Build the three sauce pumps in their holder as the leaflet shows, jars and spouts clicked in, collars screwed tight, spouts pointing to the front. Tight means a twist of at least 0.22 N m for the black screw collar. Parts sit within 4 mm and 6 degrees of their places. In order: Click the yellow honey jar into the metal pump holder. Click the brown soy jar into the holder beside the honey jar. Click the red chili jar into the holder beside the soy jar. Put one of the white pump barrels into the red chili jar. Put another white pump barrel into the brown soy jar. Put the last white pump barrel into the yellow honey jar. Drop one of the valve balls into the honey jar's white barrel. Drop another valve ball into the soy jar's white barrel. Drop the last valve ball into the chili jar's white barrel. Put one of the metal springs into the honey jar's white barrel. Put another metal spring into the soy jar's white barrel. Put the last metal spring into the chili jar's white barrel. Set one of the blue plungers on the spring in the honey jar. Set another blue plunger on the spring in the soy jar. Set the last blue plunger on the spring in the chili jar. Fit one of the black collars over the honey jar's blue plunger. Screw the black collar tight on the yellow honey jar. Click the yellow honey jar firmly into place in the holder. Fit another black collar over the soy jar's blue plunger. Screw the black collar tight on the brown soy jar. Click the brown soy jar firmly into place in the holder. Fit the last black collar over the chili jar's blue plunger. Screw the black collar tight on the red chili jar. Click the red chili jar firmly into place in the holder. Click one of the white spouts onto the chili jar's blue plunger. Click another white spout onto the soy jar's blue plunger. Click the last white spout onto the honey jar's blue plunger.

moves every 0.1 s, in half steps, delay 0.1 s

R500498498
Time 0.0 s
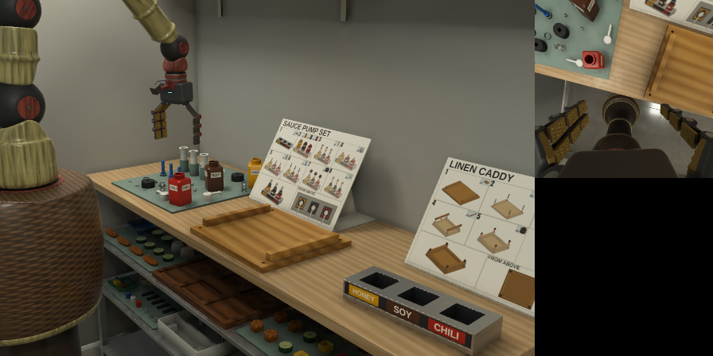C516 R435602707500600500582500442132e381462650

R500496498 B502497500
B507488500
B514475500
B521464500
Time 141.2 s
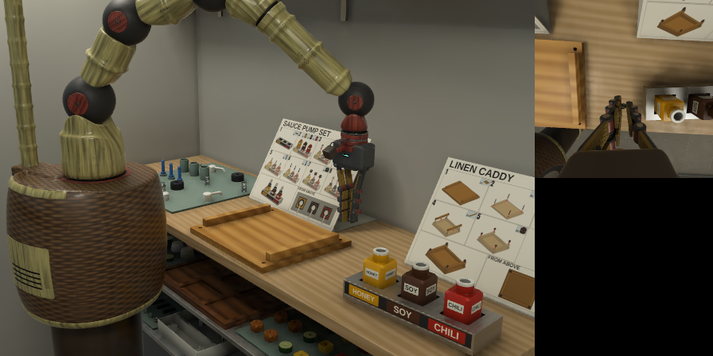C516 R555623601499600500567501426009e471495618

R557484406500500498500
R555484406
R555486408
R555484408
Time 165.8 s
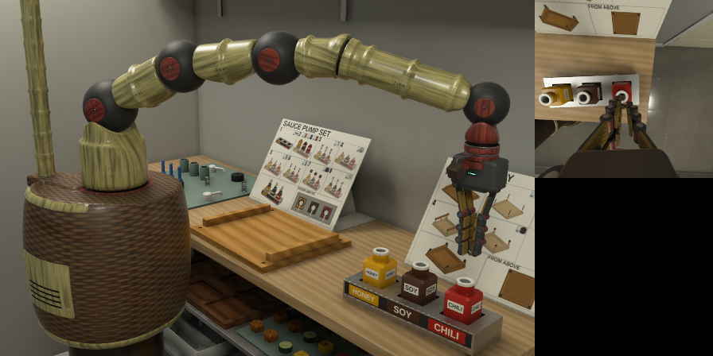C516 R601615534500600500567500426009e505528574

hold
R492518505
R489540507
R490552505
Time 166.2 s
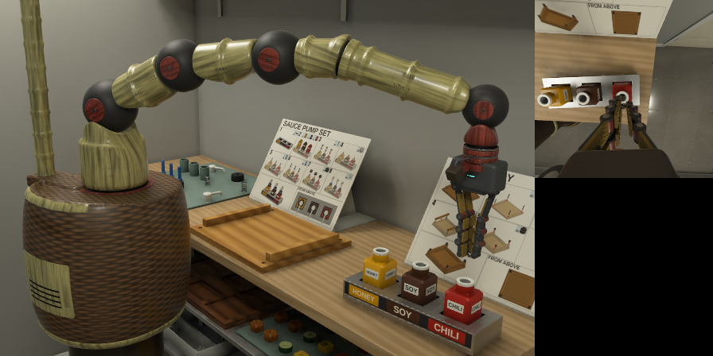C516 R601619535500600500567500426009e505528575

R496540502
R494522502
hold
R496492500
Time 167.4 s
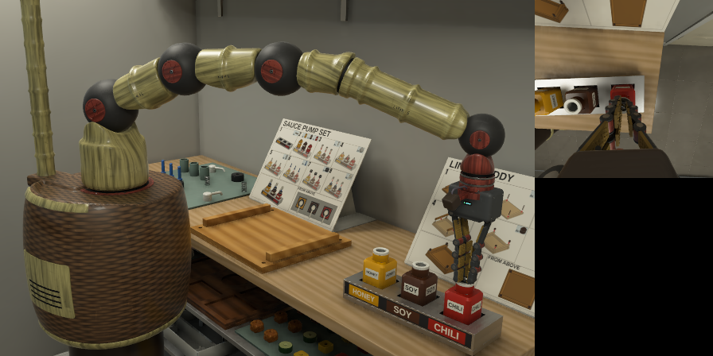C516 R601629536500600500567500426009e506533574

hold
hold
R494496502
R494496504
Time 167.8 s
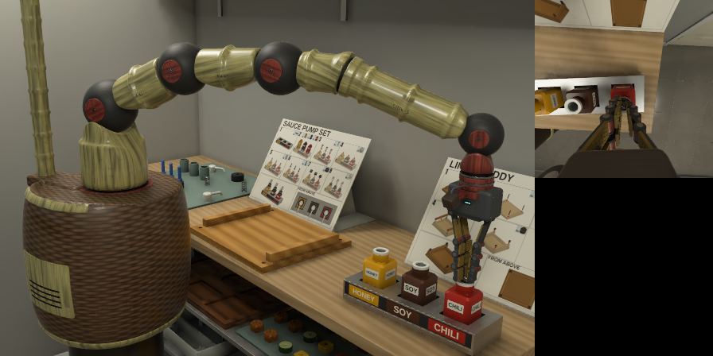C516 R601629536500600500567500426009e506532574

hold
hold
hold
R494498500500500500527
hold
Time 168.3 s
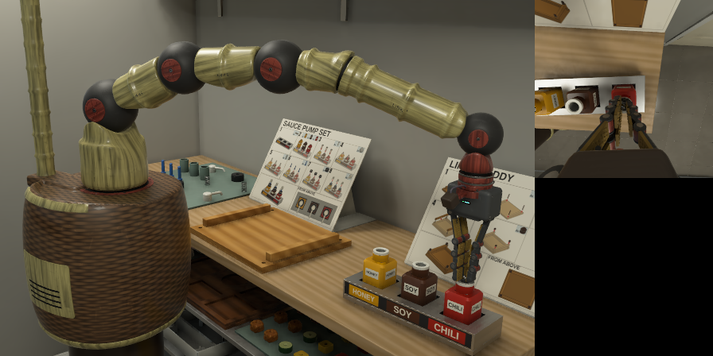C516 R600629536500600500567500426009e506532575

hold
R496494500
hold
hold
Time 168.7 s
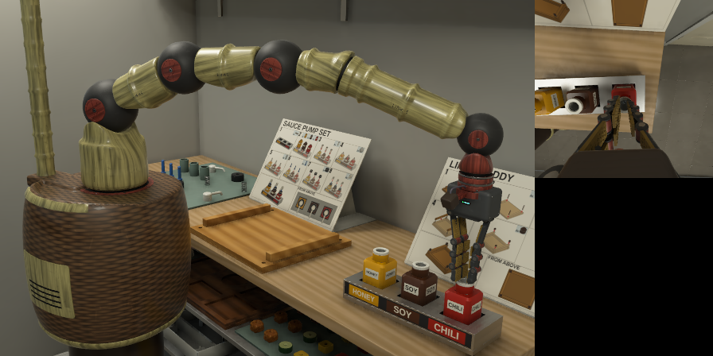C516 R600629536500600500567500426022e506532575

hold
hold
R496492502
R494468506
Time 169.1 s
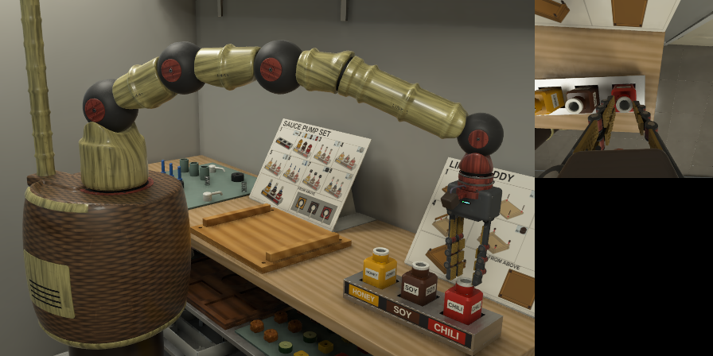C516 R600629536500600500567500426036e506532575

R487446515498502500500
R471448544498506500500
R455468575500508500500
R445486594500510500500
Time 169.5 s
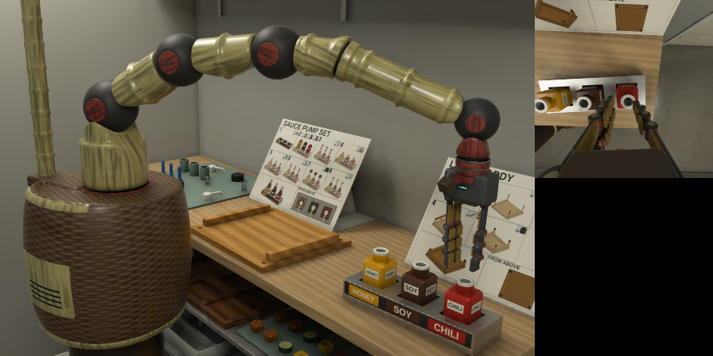C516 R597621542500600499565500424036e501517580

R445496600500510500500
R445502600502512502500
R445502598502512502500
R445502598502512500500
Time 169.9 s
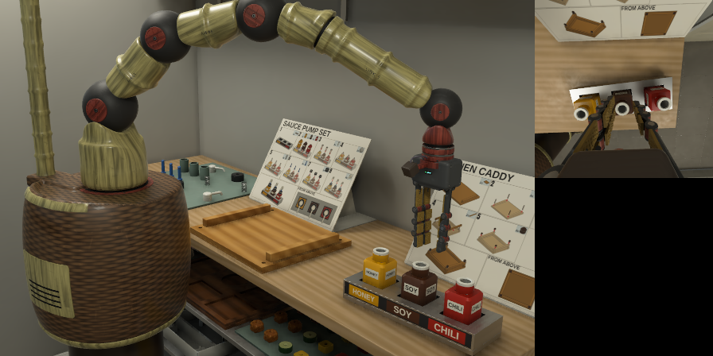C516 R586621563501600499559499419036e494502591

R443502598502510500500
R443500598502510502500
R443500600502512502500
R445502600502512502500
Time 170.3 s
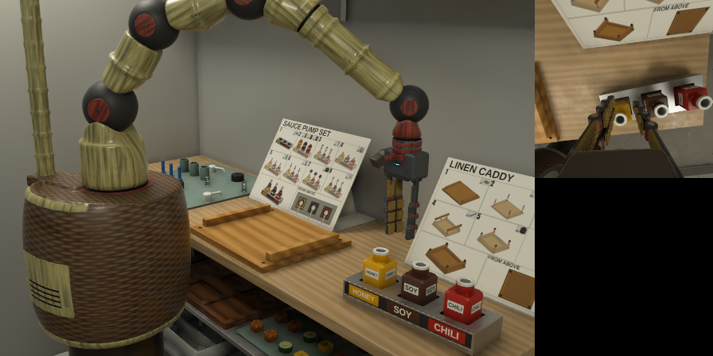C516 R574622585501600499552499415036e487493602

R443502600502510500500
R445502598500510500500
R443502598500512502500
R443502598502512502500
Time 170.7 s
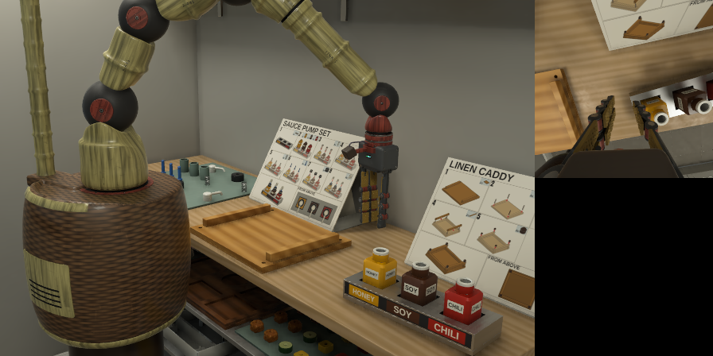C516 R563624606501600499545499411036e481487613

R445502598502510500500
R445502600502510500500
R445502600502512500500
R445502598502512502500
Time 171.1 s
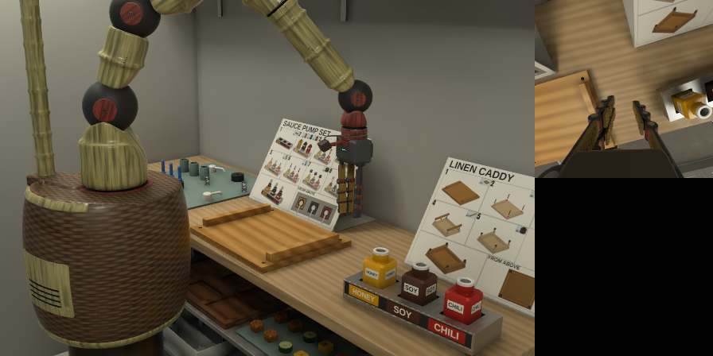C516 R552625627501600499537499407036e474483623

R443502598502512502500
R445502598502510500500
R445502598502510500500
R445502600502512500500
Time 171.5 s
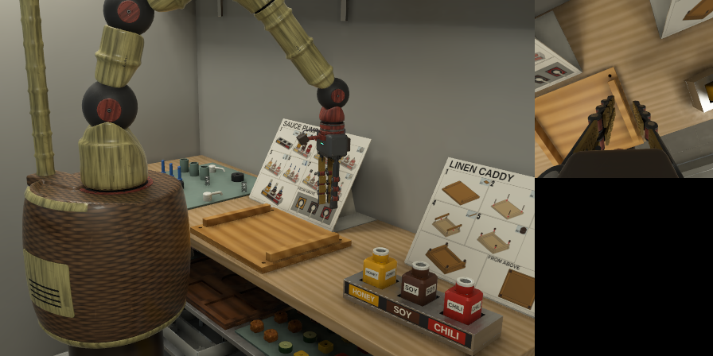C516 R540626649501600499529499404036e469481632

R443502600502512500500
R445502600502510500500
R445502598502510502500
R445502598502512502500
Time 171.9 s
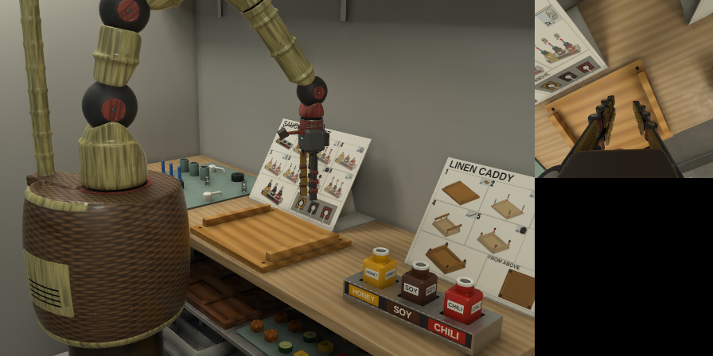C516 R529627670501600499521499402036e464480643

R447502600502512500500
R447500600502510500500
R445500600502510500500
R445502600502512500500
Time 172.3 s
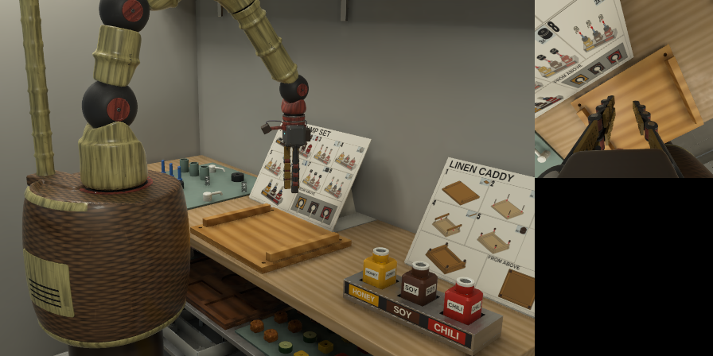C516 R517629691500600499513498401036e459481653

R445504600502512500500
R447502600504512502500
R447502600504510502500
R447502600502510500500
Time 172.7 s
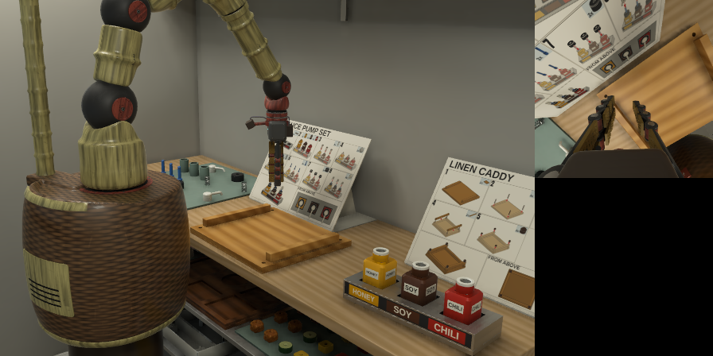C516 R506630713500600499504499400036e455484664

R447502600502512500500
R447502600502512500500
R447502598502512500500
R447502598502510500500
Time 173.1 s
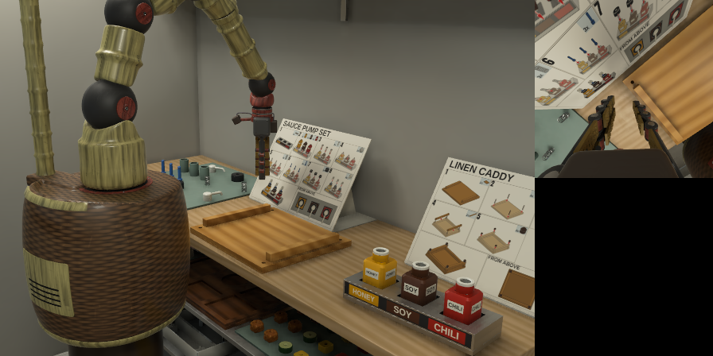C516 R494631734501600499496499400036e449488676

R447502598502510500500
R449502599504510500500
R449504597504512502500
R449502599502512502500
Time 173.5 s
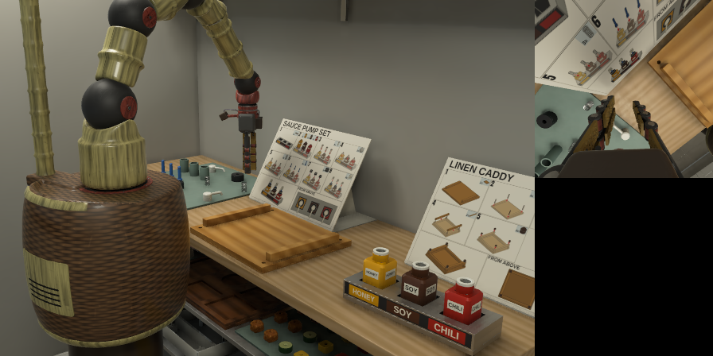C516 R483632755501600499488499401036e445494687

R453504597502512500500
R484518583502510500500
R519534564502510500500
R531546536
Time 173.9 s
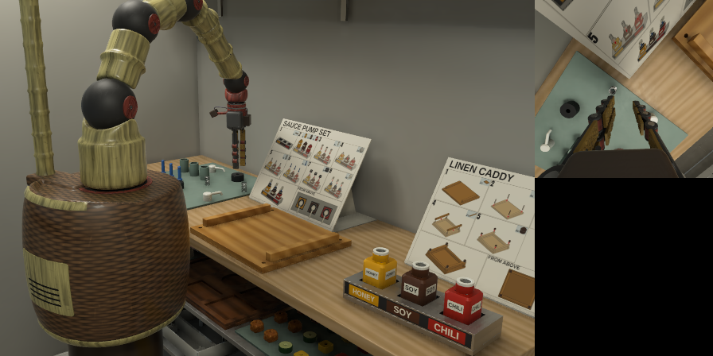C516 R476636775500600498480499402036e443505699

R517548511
R504530496
R501508492
hold
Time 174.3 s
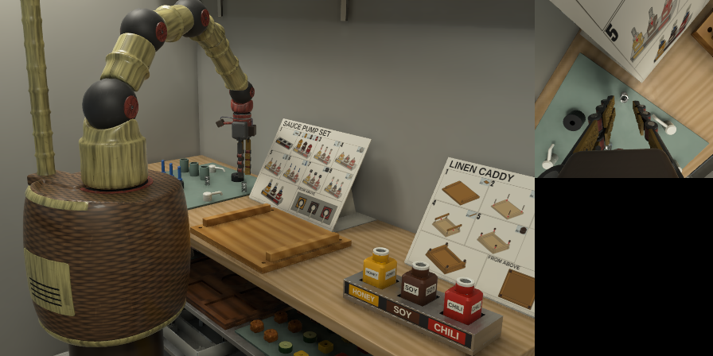C516 R479644778500600499478499402036e445511701

hold
R502498498
hold
hold
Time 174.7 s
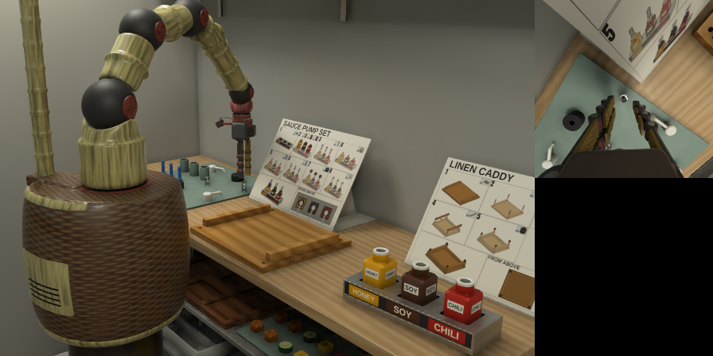C516 R479644778500600499478499402036e445511701

R504496494
R506496494
hold
hold
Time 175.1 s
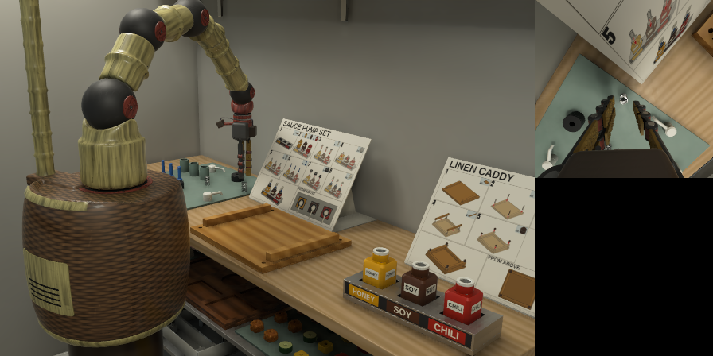C516 R480644778500600499478500402036e446511701

hold
R500504498500506500500
R502514500502512500500
R502524500502512500500
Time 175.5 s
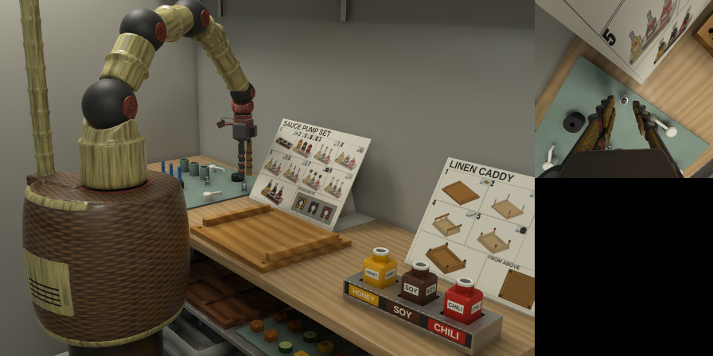C516 R480645778500600499475499403036e446512702

R502528498500510500500
R502526498500506500500
R500520498
hold
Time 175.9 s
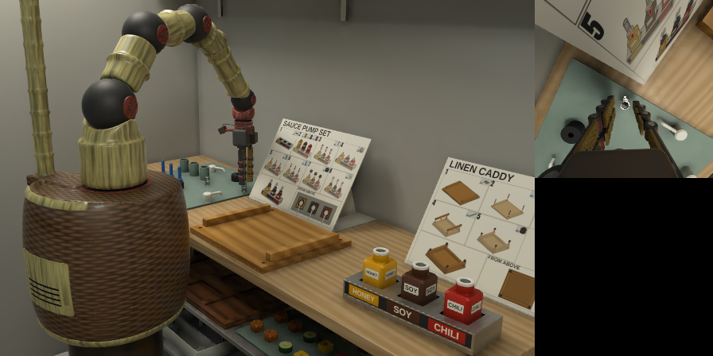C516 R481652779500600499469499405036e447517703

R500498496
hold
hold
hold
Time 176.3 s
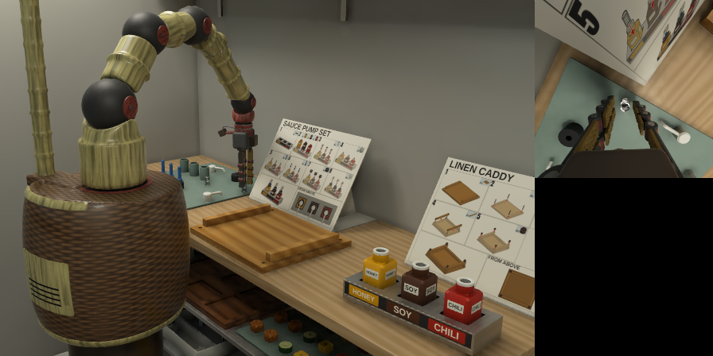C516 R481652778500600500469500405036e447517703

hold
R498496498
hold
R498494496
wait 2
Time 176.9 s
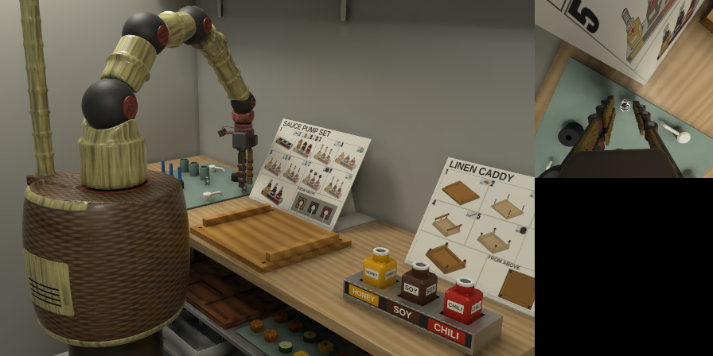C516 R480652778500600500469500405036e447516703

hold
R500498498500500500477
hold
R500496496
hold
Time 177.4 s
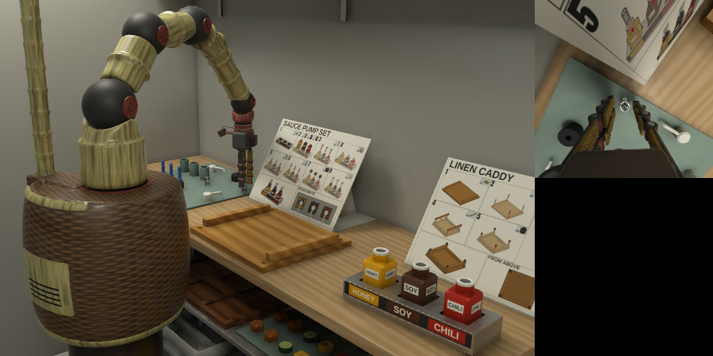C516 R480652779500600500469500405035e447516703

hold
hold
R500496498
hold
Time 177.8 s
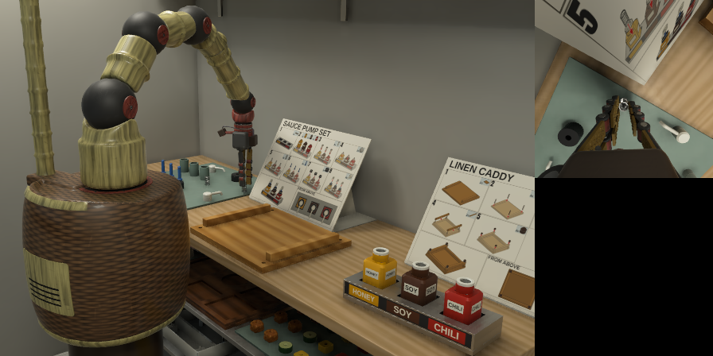C516 R481652778500600500469500405018e447516703

hold
R500496496500500500494
R496482496
R493456491
R484434475502496500500
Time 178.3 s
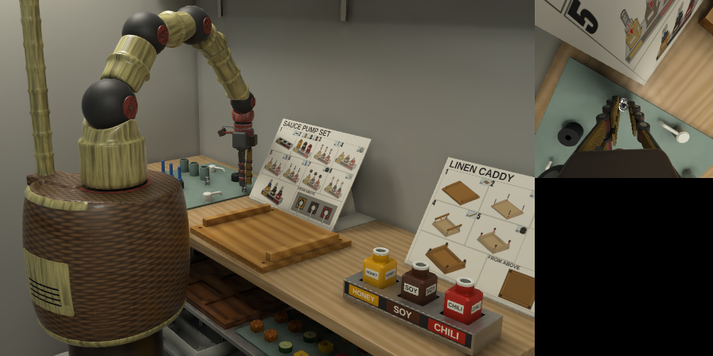C516 R480650778500600500469500405018e446513702

R474428448500492500500
R486442421498490502500
R517462405498490502500
R542480397498490502500
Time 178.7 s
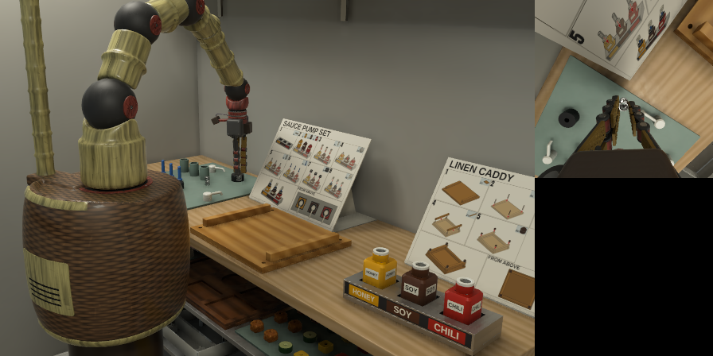C516 R477638766501600501475501403017e444498691

R552486395498490502500
R550486393498488500500
R548484393498488500500
R546482393498488500500
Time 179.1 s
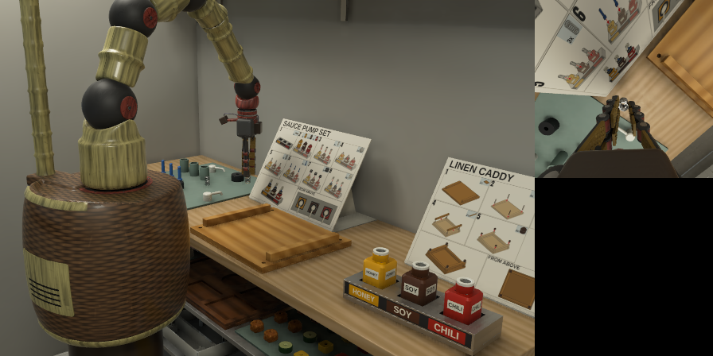C516 R487635745500600501483500401017e448490679

R548482393498490500500
R548482393498490500500
R548482395498488500500
R548482395498488500500
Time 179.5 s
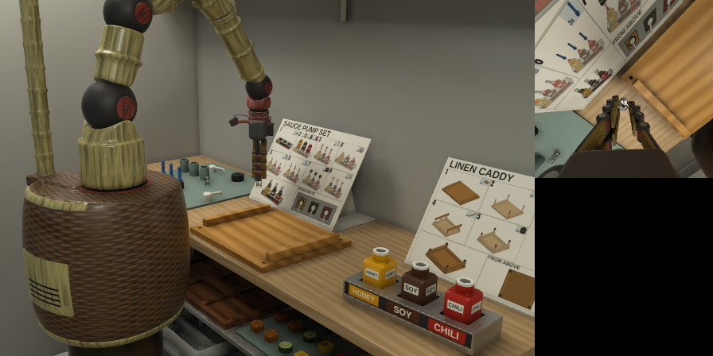C516 R497632723499600501491501400017e452484666

R548484393498488500500
R548484393498490498500
R548484393498490498500
R548484395498488500500
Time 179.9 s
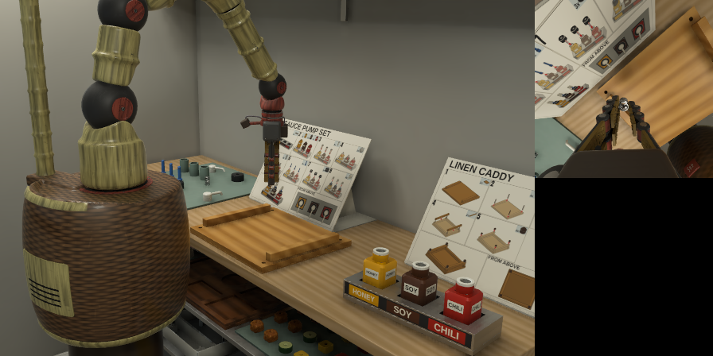C516 R507629701500600501499501400017e455479654

R548484395498488500500
R550482395498488500500
R548482395498490498500
R548482395498490498500
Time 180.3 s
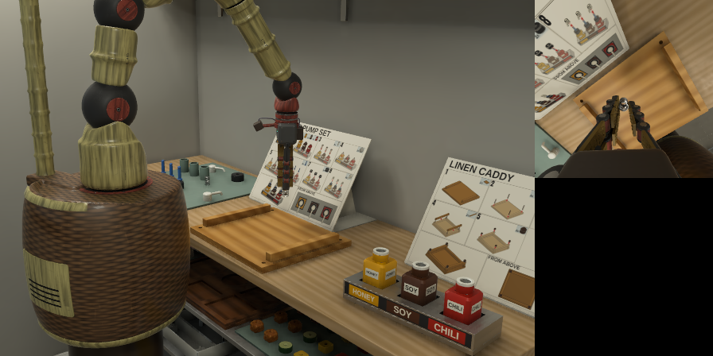C516 R517626679499600501507501400017e458477643

R548482395498488498500
R548482395498488500500
R546484395496490500500
R546484395496490500500
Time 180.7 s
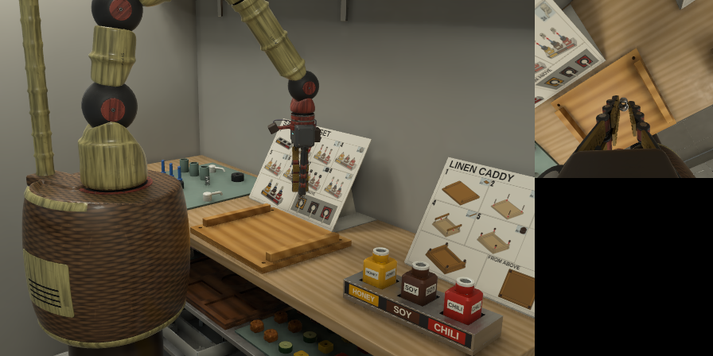C516 R528622657500600501515501401017e462475632

R546484395498488498500
R548482395498488498500
R546482395498488500500
R547482397498490500500
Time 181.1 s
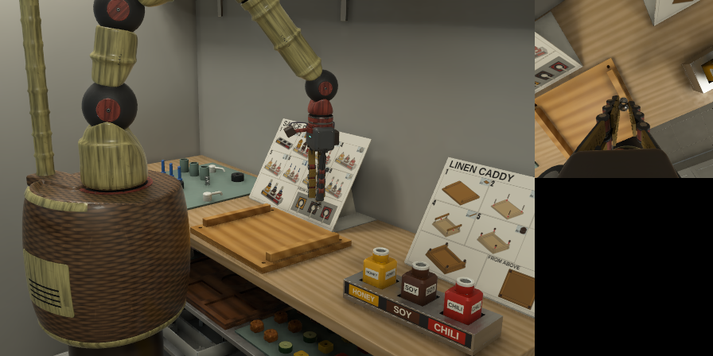C516 R537620635500600501523501403017e465476622

R547482397498490500500
R548482395496488498500
R546482395498488498500
R546482395498490498500
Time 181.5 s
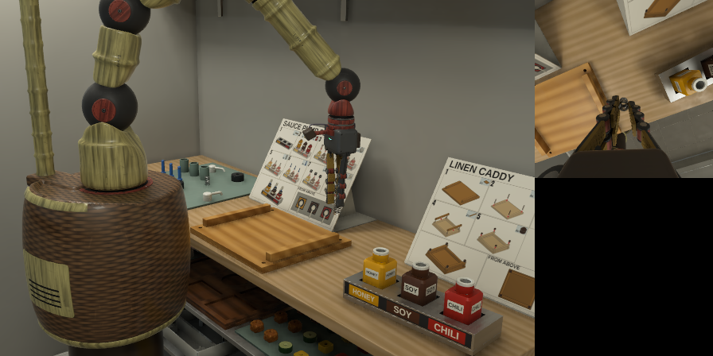C516 R548616613500600501531501405017e470478613

R546484395498490500500
R548482395498488500500
R546484395498488500500
R543490403498490498500
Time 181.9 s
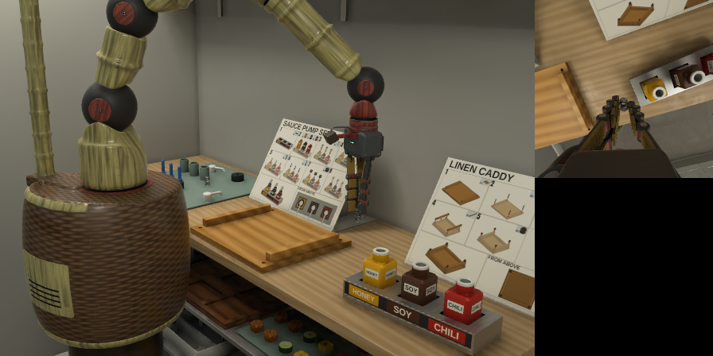C516 R558613591499600501539501408017e476482603

R536506414498492498500
R524524440498494498500
R510540471
R500536494
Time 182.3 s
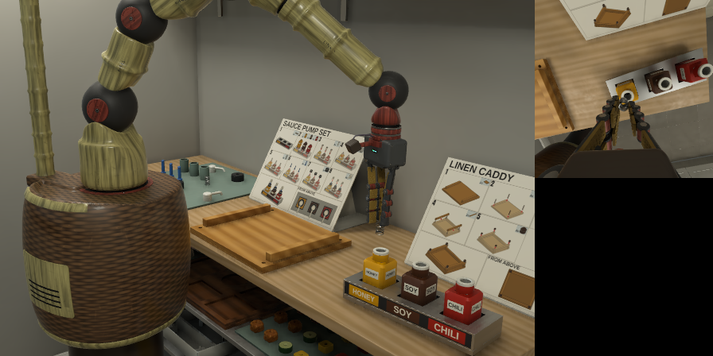C516 R565617575499600501544501410017e482488596

R496516504
hold
hold
R496498498
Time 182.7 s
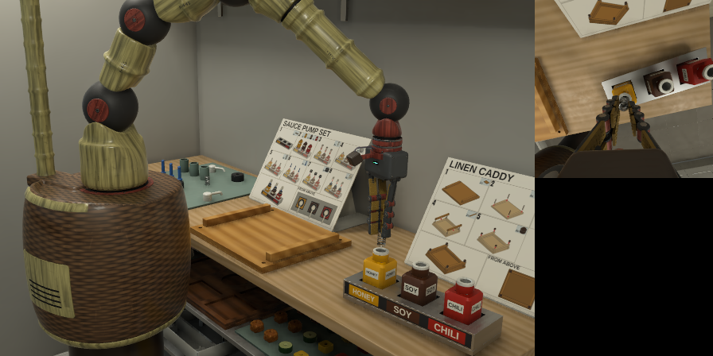C516 R565620575500600500544500410017e482489596

hold
hold
R496498502
hold
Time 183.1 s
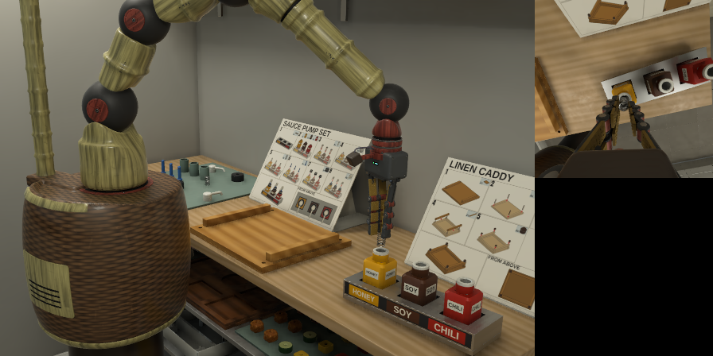C516 R565621575500600500544500410017e483489596

hold
hold
hold
R496504496500500498500
R494510494500496496500
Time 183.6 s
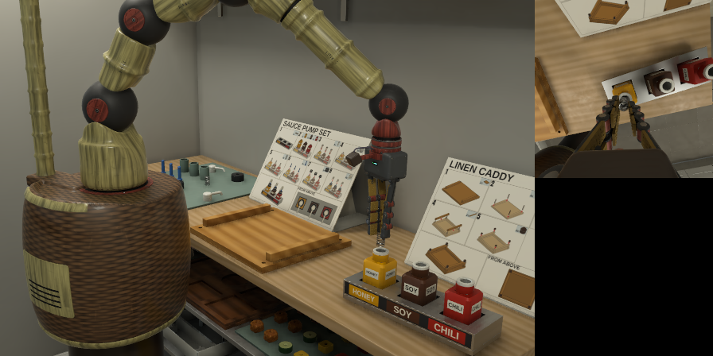C516 R565621575500600500544500410017e483489596

R494508496500484496500
R496502498500470498500
R496500500500464500500
R496500500500462500500
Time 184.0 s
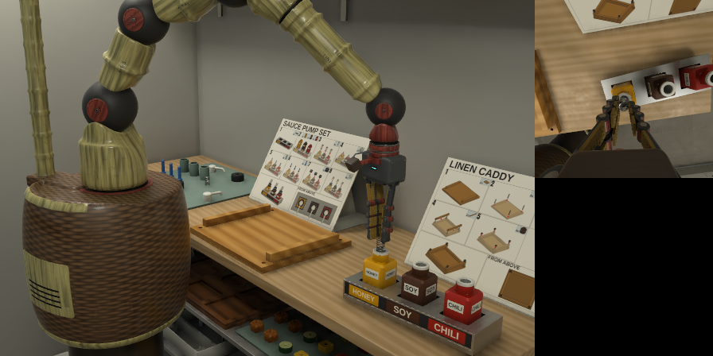C516 R564623575502600500557499418017e483490595

R498500498500462500500
R498502498500462500500
R498502498500462500500
R496502500500466500500
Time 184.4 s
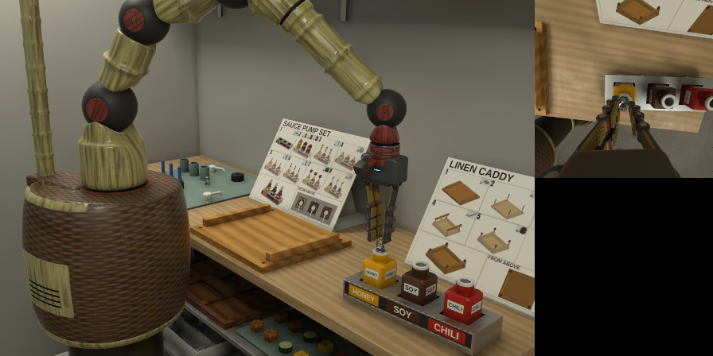C516 R565624574501600501577500437017e483491595

R496498500500478498500
hold
hold
hold
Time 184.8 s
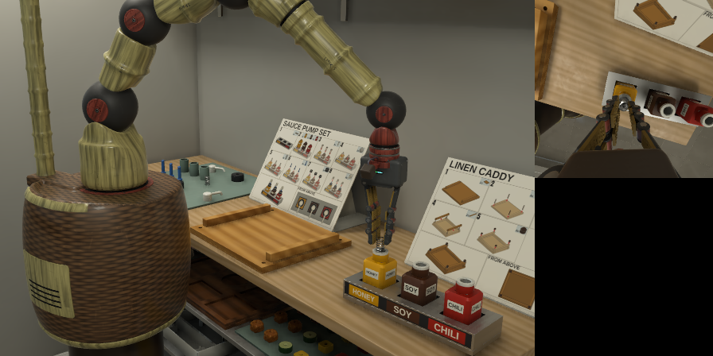C516 R565624574502600501585499448017e483490595

hold
R498498500500500502500
hold
R496502500
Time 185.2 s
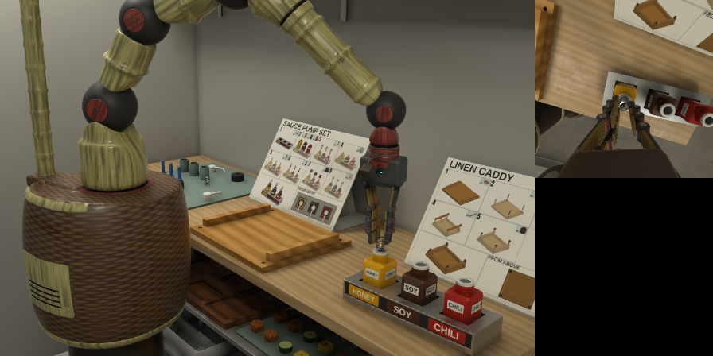C516 R565624574501600501585500447017e483491595

R496508500
R496516500
R496518500
R496514500
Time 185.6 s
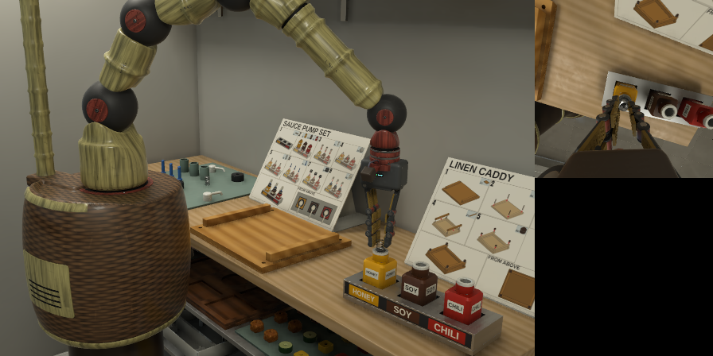C516 R565627574501600501585499447017e485493595

hold
hold
hold
hold
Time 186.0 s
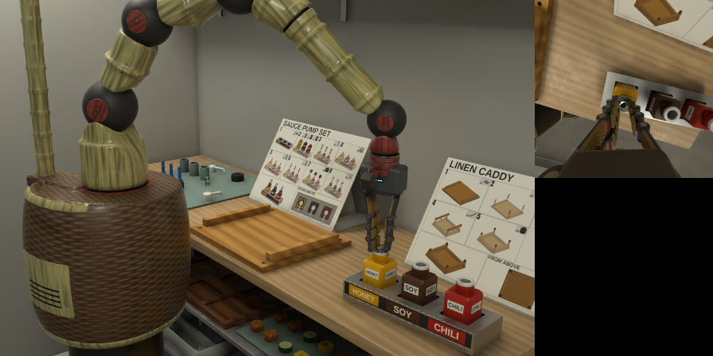C516 R565629574501600501585499447017e485493595

hold
R496496500500500500518
hold
hold
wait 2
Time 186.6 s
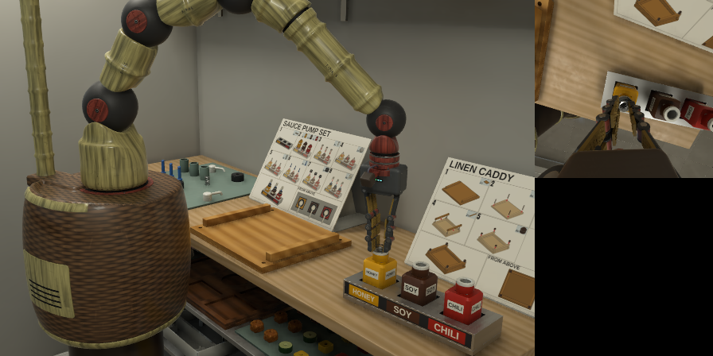C516 R564629574501600501585499447022e485493595

hold
hold
hold
R496492500
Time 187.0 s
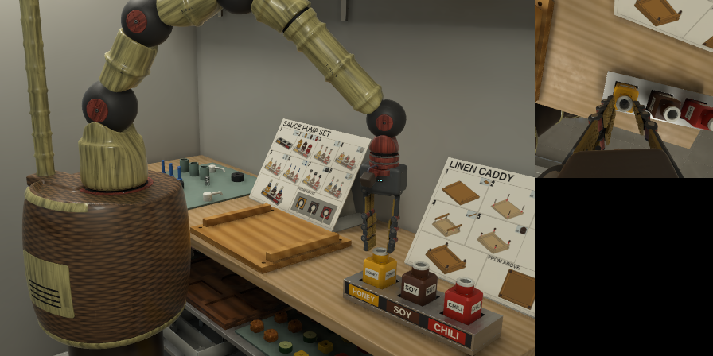C516 R565629574501600501585500447036e485493595

R491470507
R483452519
R461458547500502500500
R438480576500504500500
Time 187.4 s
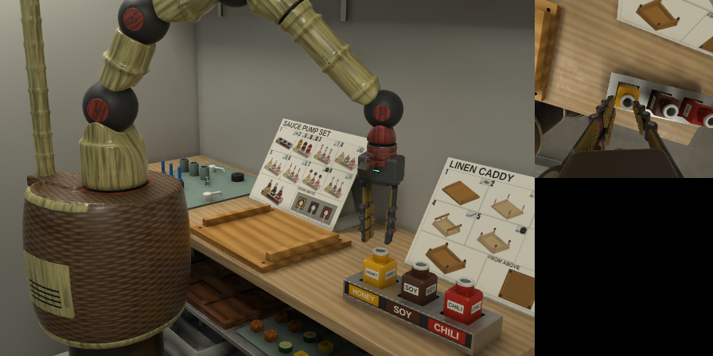C516 R561622579501600501585499447036e480487598

R427494591500504500500
R429496591500504500500
R429500589
R429500589502504502500
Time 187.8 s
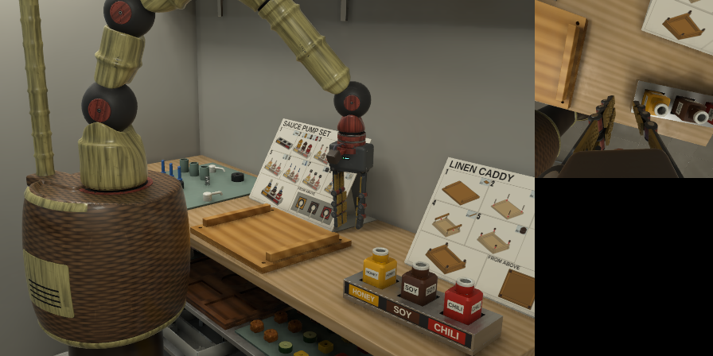C516 R546622599502600500583498445036e471479608

R427498589
R427498591502504502500
R427498591
R427500591502504500500
